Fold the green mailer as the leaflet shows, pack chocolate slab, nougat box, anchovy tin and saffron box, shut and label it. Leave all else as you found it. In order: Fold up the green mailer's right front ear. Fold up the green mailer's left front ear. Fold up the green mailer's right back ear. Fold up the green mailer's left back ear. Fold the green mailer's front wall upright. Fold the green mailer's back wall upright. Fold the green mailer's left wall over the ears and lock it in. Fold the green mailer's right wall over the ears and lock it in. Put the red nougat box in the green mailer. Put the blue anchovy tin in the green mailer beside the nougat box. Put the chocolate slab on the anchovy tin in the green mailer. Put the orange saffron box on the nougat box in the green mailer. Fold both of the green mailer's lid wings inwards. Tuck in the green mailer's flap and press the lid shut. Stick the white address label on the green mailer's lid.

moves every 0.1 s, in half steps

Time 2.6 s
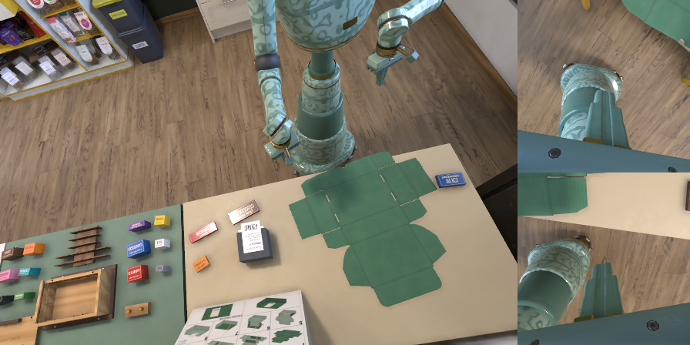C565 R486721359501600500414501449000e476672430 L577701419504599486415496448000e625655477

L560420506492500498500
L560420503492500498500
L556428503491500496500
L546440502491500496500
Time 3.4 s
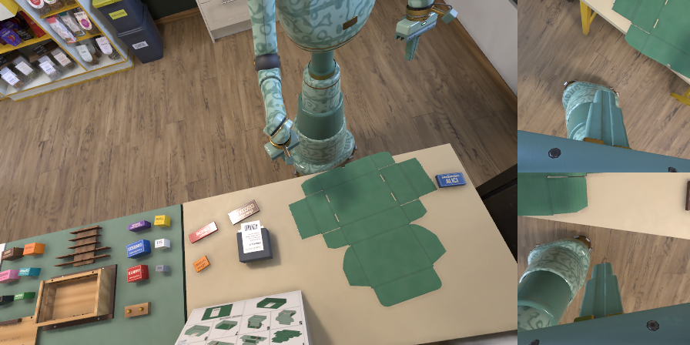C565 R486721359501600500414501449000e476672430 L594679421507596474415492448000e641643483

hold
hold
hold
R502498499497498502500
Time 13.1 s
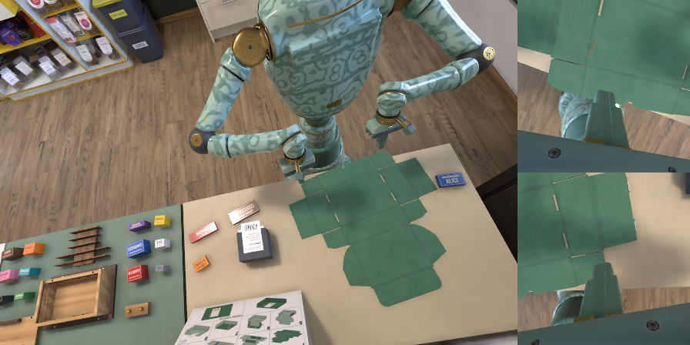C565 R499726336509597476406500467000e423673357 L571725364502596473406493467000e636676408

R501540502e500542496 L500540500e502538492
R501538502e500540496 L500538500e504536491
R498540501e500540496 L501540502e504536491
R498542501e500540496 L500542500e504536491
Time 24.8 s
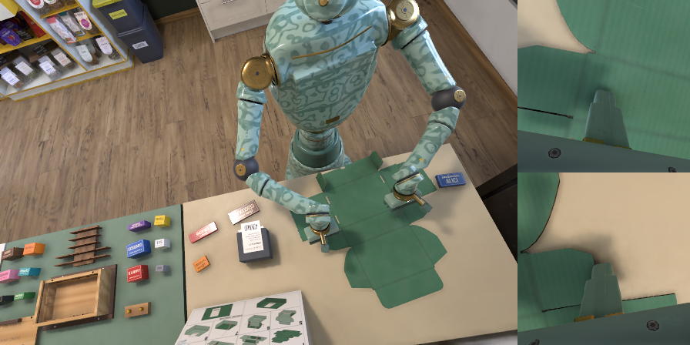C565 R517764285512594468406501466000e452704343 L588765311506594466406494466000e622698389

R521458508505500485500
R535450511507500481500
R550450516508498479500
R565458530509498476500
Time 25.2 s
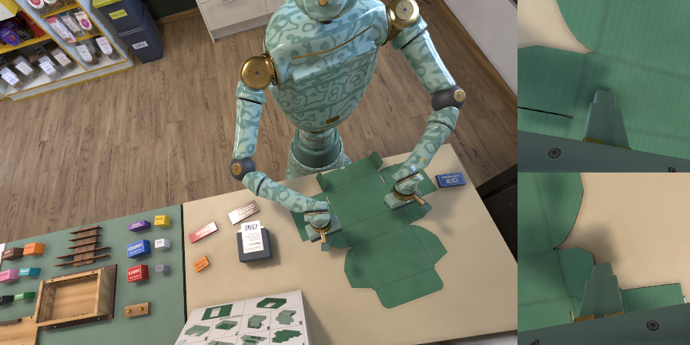C565 R522754286522593471406512467000e450701342 L588765311507594465406494466000e622698389

R575476543508500479500
R577494538505500485500
R577510530504500488500
R571530525
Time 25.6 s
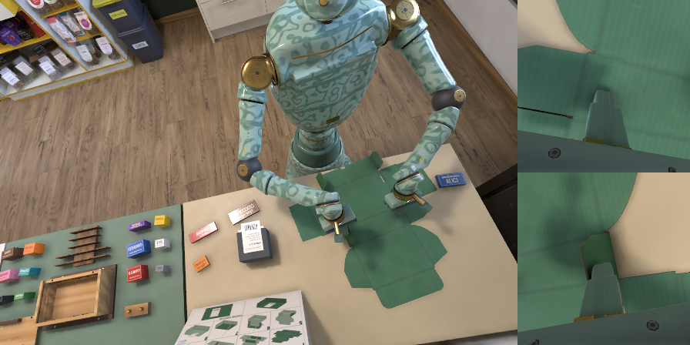C565 R539752295534591476409525468000e456704342 L588765311506594465406494466000e622698389

R564544520
R561548519
R556546520
R536538513
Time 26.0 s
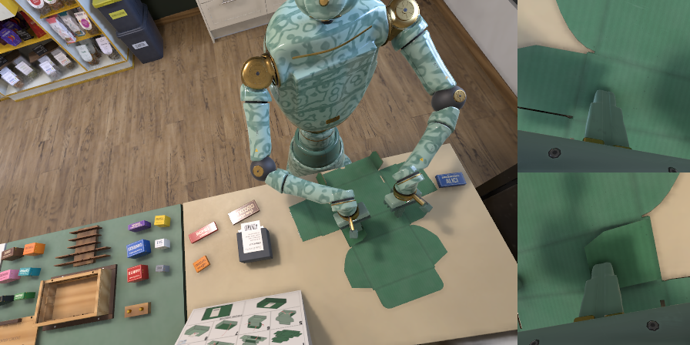C565 R550760299534591476409526468000e468708344 L588765311506594466406494466000e622698389

R513528506 L497510502
R501518502 L497498502
L501484502
L526480505
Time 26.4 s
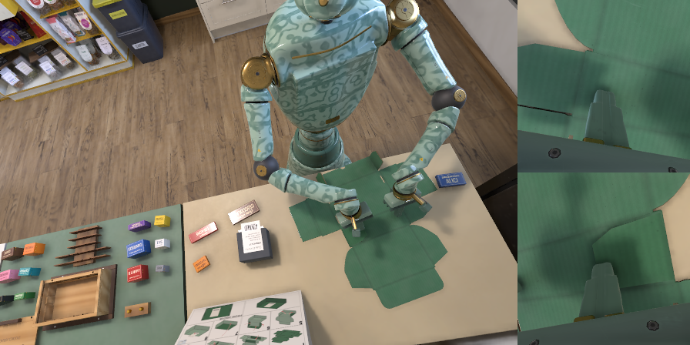C565 R553763300535591475409526468000e469709345 L587764311506594466406494466000e623698389

L554490512502500499500
L577498514502500496500
L588498517
L591500519501500497500
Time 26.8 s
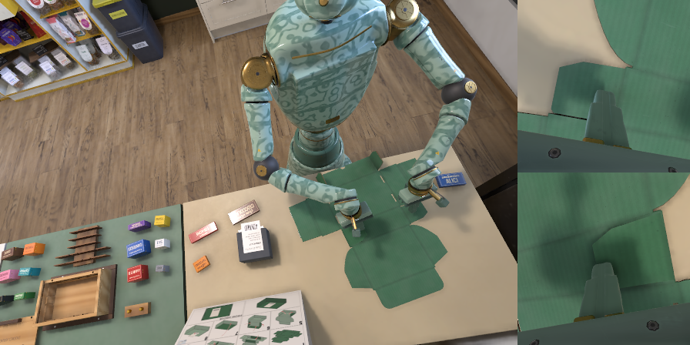C565 R553763300535591475409526468000e469709345 L602762315508594467406496466000e632696395

L590504520501500497500
L569510517502500496500
L547516511502500496500
L525522506502500496500
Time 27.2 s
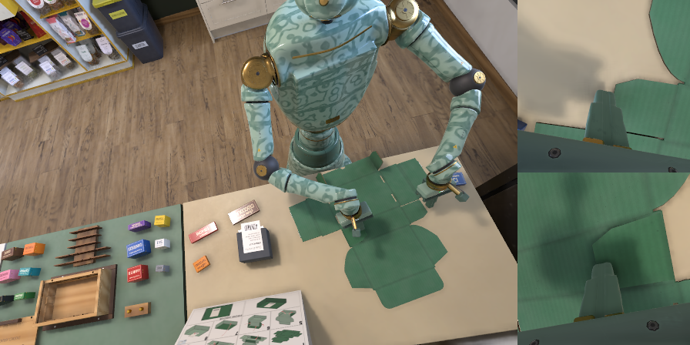C565 R553763300535591475409526468000e469709345 L617764319510594467406498466000e638695402

L511522503
L502514499501500497500
hold
hold
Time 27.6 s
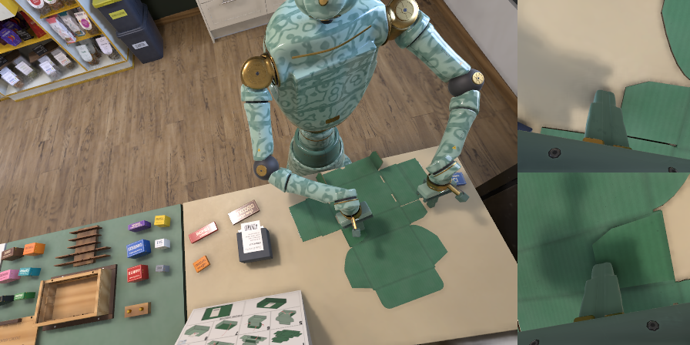C565 R553763300535590475409526468000e469709345 L618766319512594468406500466000e637696402

L496506498
L489504497
L485504495500498500500
L481502493e493496488
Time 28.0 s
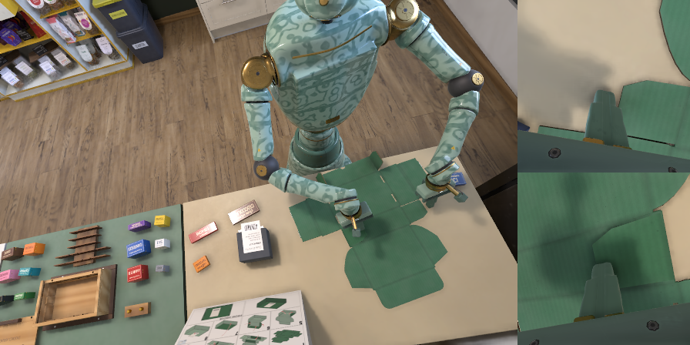C565 R553763300534591475409526468000e469709345 L617766319513594468406501465000e637696401

L484502493
L487498494499498503500
L495490496499498503500
L496480498499500505500
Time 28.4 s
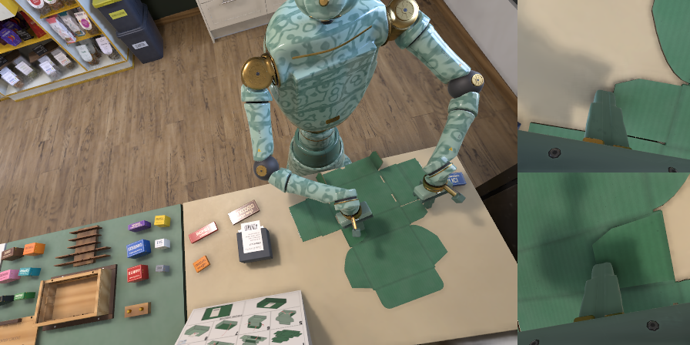C565 R553763300534591475409526468000e469709345 L615765319512594468406500465000e636695400

L492468495496500509500
L486460492496500512500
L471452487494500518500
L457450484492500521500
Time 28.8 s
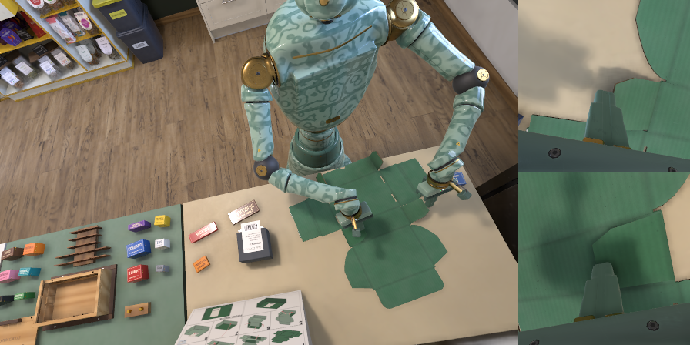C565 R553763300534591475409526468000e469709345 L613757318505594465407492465000e639692401

L436458483493500523500
L419476486494500520500
L416494481495500515500
L423510477496500512500
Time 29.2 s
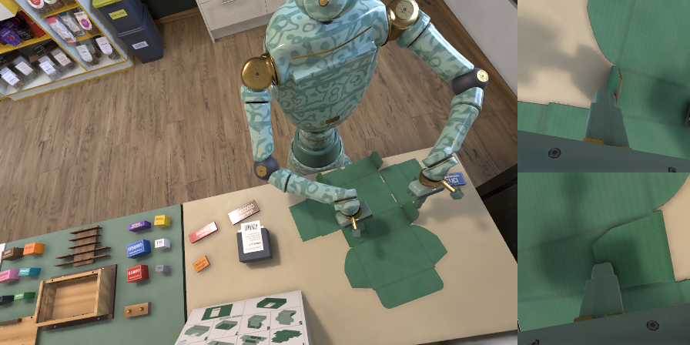C565 R553763300535591475409526468000e469709345 L598751314492592461409477465000e637693399

L431530474
L439544476
L442550477
L445546479
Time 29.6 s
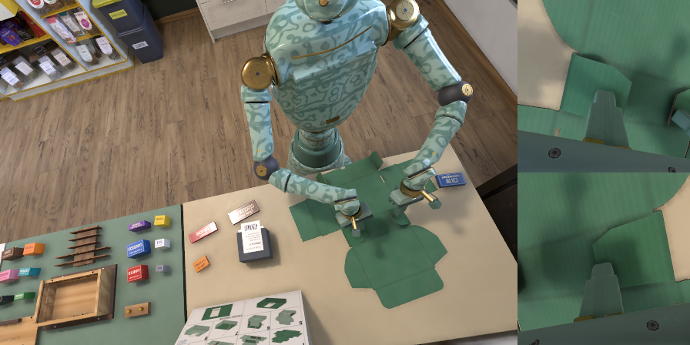C565 R553763300535591475409526468000e469709345 L584759309489591460410474466000e626698392

L466538486
L487528494
L499516498
R500514500 L503514501
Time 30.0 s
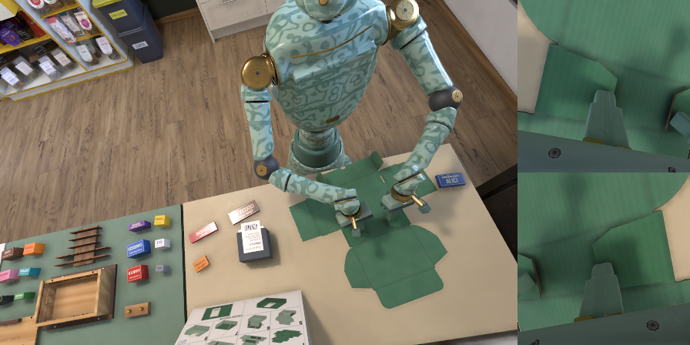C565 R553763300535590475409526468000e469709345 L579763307490591459410474466000e621701390

R483502492503498501500 L520502506e519492507
R467490488501494502500 L537488515502504499500
R461484505499482505500 L529486525501514495500
R475482536498470508500 L496486528500526496500
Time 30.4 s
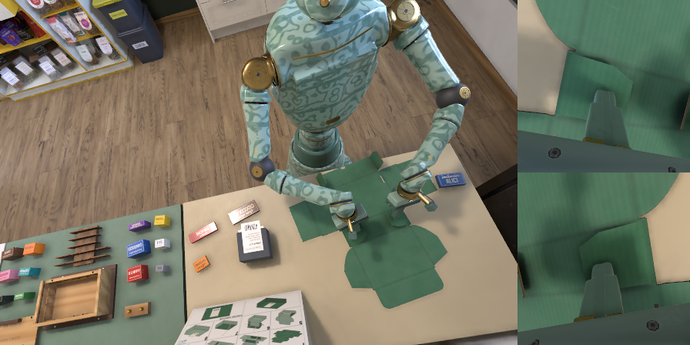C565 R548761299535591478411525462000e464708344 L584761310489591460408475470000e627699393

R478486549499466510500e469486495 L482490532501530495500
R475488548500466512500 L479492531500532493500
R470488539497466511500 L480494529500532493500
R461490533497464511500 L480494529501532495500
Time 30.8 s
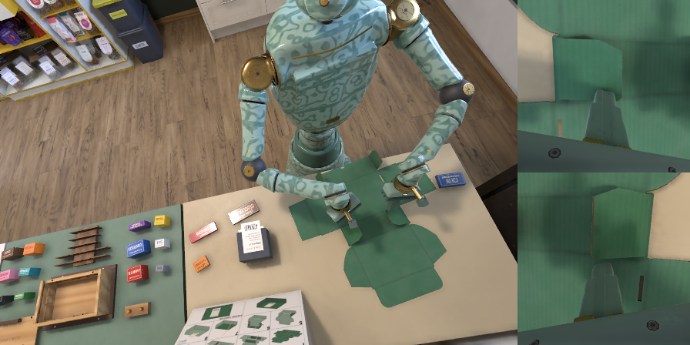C565 R543759309532593484422517440000e457706344 L579760316484592463402480492000e629698395

R454492524499464510500 L477492528501532495500
R450494514500464512500 L475494525500532493500
R448494511500464512500 L471494522500532493500
R448494511499464510500 L469496519501532495500
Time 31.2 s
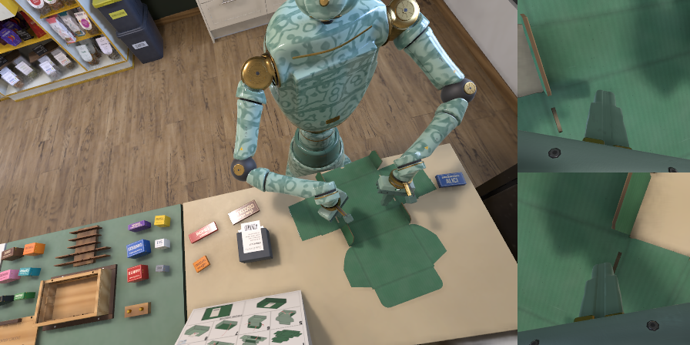C565 R532757313528596491440511421000e449702343 L574758321481593468402485516000e630697395

R447494513499466510500 L468496517501532495500
R449494517497466511500 L467498515500532493500
R456496524497466511500 L467498515500532493500
R462496535500464512540 L466496514501532495500
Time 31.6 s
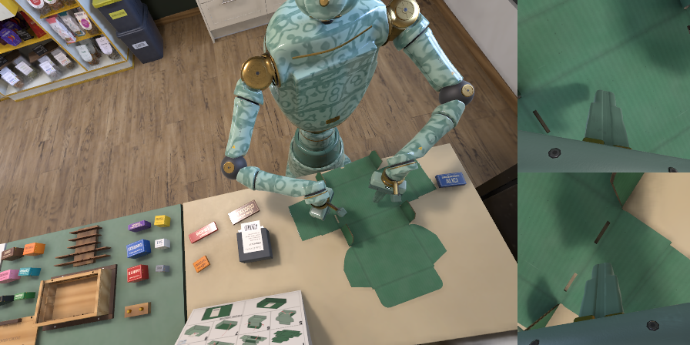C565 R521756316522597496462505408000e441699344 L567758325478594474409490539000e627696392

R469498542500464512540 L467498511501532495500
R475500548497466511540 L466500509500532493540
R479500550497466511540 L465502507500532493540
R478500549499466510540 L464504503500532493540
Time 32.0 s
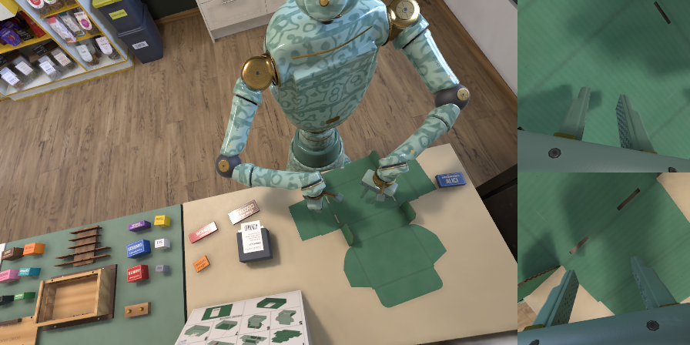C565 R515756326515599499487501401075e437697345 L559758326477595480420494560040e622696388

R480500547499466510520 L466506497501532495540
R481500549498464513500 L466506495501532495540
R481498549498464513500 L466506495499532494500
R481498549499466510500 L466508495499532494500
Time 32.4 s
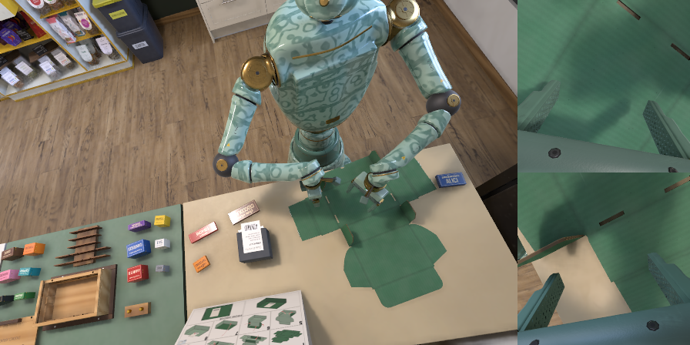C565 R511756336507600500514499401095e435696346 L552759325478596486437497578095e615696384

R489500551499466510500 L466512495500532493500
R502504550499468510500 L471518494500530493500
R524504539500480507500 L480524498500530496500
R538504528 L490530499500530496500
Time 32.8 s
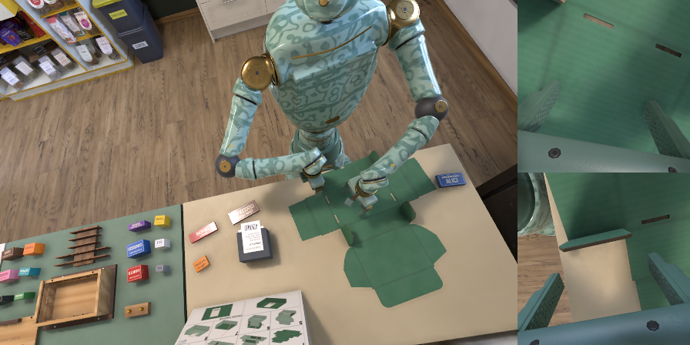C565 R511756346500600500535500406095e439698345 L546764324480598491457499590095e606697381

R539504518 L496532500500518496500
R532502514 L498528501
R519502507 L499526503
R506502499 L499526503
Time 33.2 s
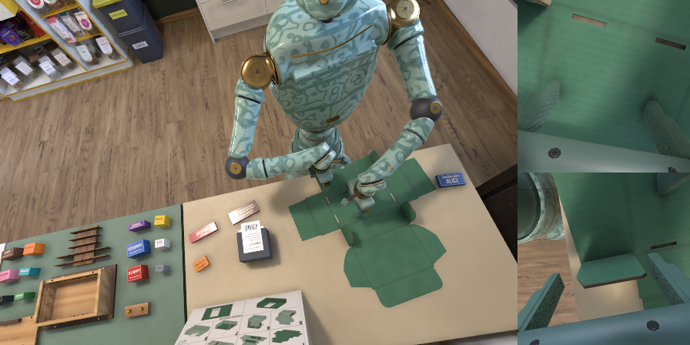C565 R518757350500600500535500406095e446700343 L545766324481598492464501593095e603698380

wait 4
R500500496
hold
R500500496
R500500496
hold
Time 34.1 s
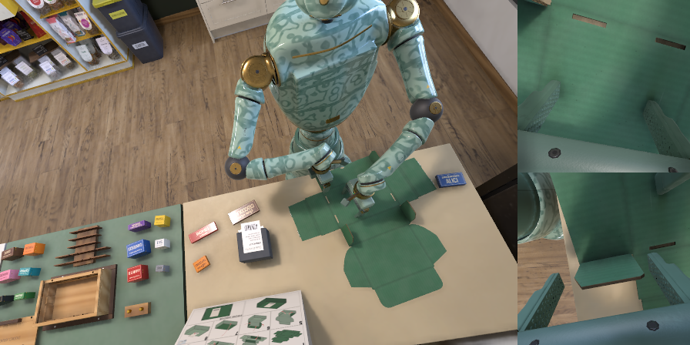C565 R518757349500600500535500406095e445700343 L545766324482598492464501593095e603698380

hold
R506504480
R512504462
R517488455
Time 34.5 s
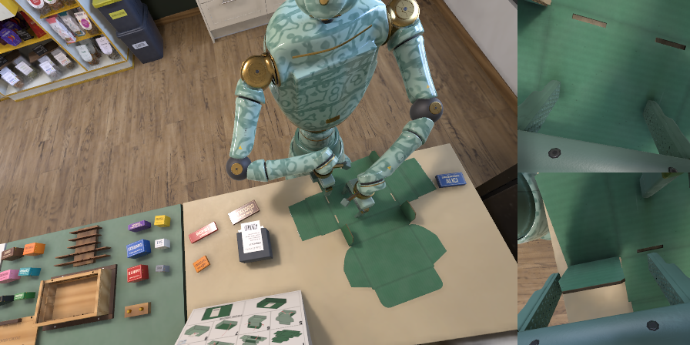C565 R519757344500600501535501406096e447700342 L545766324482598492464501593095e603698380

R517468455
R518462445
R519470435
R520482429
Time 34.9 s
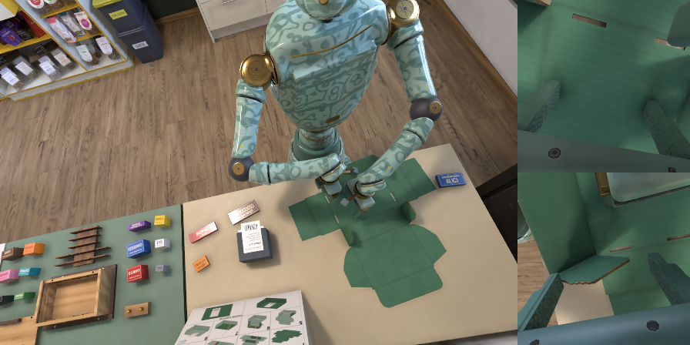C565 R523749335499600502535502406097e451695339 L545766324481598492464501593095e603698380

R520494429e524500493
R520508429
R518518437
R513520457
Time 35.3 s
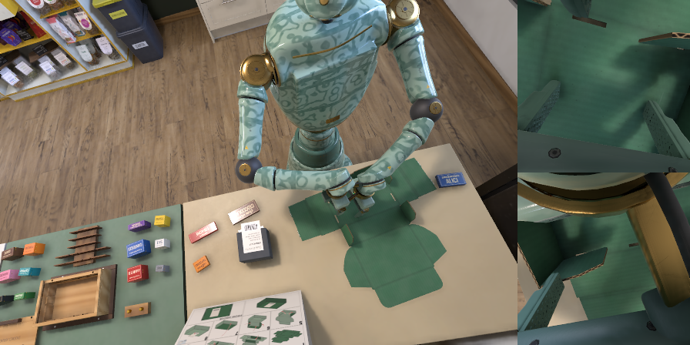C565 R528749322499600502535502406096e457694337 L545766324481598492464501593095e603698380

R505518478
R501514490
L499522503
L499504503
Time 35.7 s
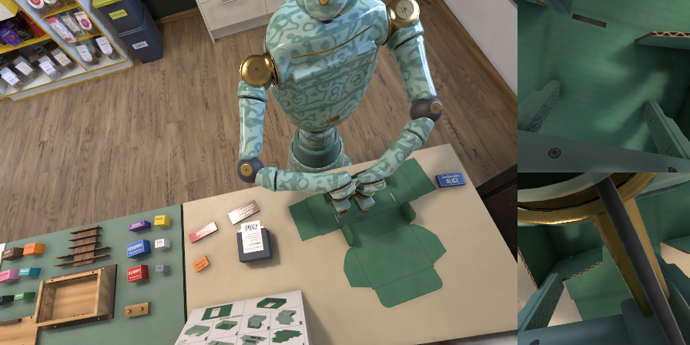C565 R528750321499600502535502406096e458694337 L545766324482598492464501593095e603698380

L499482503
R500512496 L505450509e529470494
L514424515
L517416520
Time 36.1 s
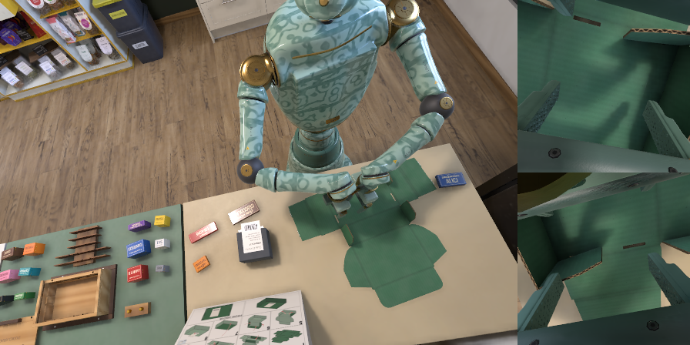C565 R528750321499600503535503406096e458694337 L547754327481598492464501593095e609693379

L515416524
L505432544
L496458563503500501500
L485500563
